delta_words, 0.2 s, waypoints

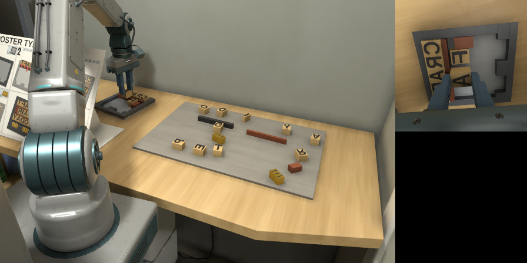R -247 437 1032, 0 100 0, -53 0 -85, 29. Base. Camera 503, 1 51 86, 100 -2 0

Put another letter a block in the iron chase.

R left 1 down 8 near 1 close 4 B500500500
